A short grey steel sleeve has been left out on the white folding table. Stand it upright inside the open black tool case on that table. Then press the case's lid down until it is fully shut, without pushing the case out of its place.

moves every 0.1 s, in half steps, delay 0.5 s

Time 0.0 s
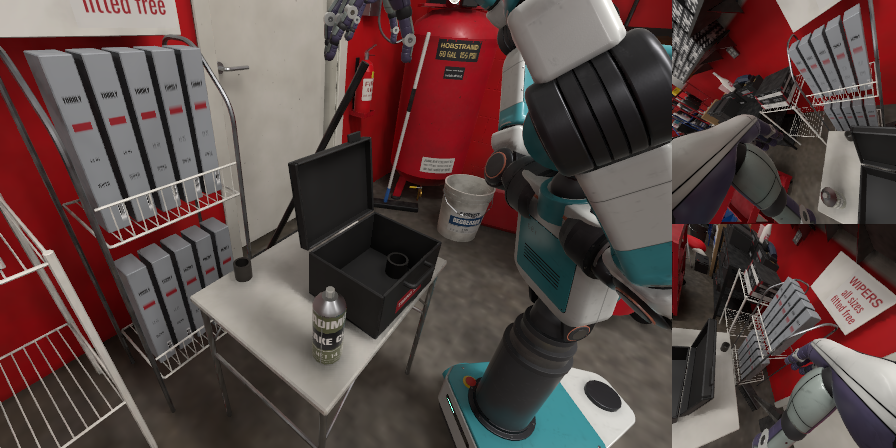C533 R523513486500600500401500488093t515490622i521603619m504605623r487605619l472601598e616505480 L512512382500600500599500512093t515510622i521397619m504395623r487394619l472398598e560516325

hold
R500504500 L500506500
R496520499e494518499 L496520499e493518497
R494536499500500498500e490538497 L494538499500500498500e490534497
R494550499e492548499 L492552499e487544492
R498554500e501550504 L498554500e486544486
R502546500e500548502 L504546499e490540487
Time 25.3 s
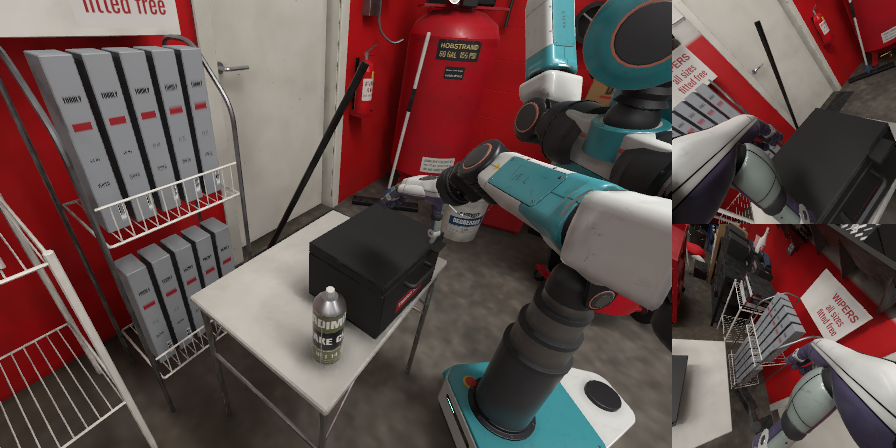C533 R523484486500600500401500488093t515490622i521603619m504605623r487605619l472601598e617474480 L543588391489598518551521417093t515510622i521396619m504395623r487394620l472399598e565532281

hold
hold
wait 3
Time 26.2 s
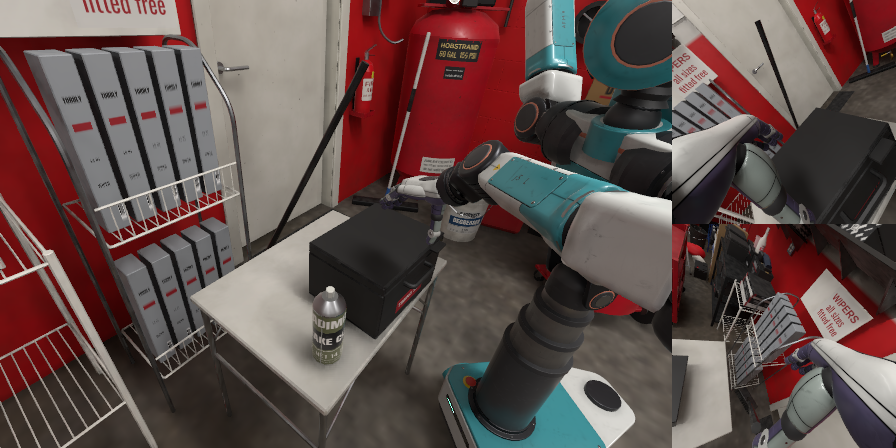C533 R523484486500600500401500488093t515490622i521603619m504605623r487605619l472601598e617474480 L543588391489598518551521417093t515510622i521396619m504395623r487394620l472399598e566532281

hold
hold
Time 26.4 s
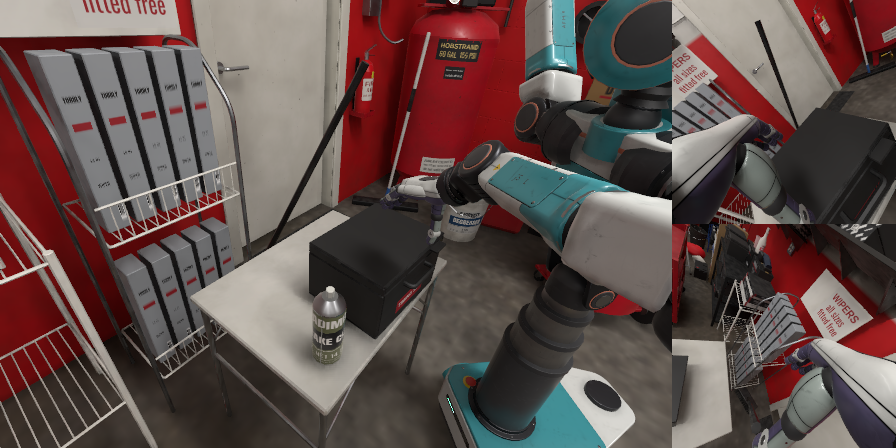C533 R523484486500600500401500488093t515490622i521603619m504605623r487605619l472601598e617474480 L543588391489598518551521417093t515510622i521396619m504395623r487394620l472399598e566532281

hold
hold
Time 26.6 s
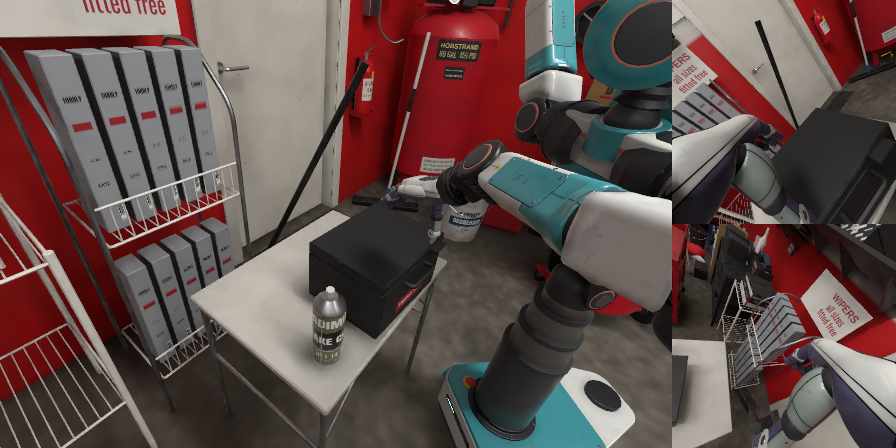C533 R523484486500600500401500488093t515490622i521603619m504605623r487605619l472601598e617474480 L543588391489598518551521417093t515510622i521396619m504395623r487394620l472399598e566532281

done
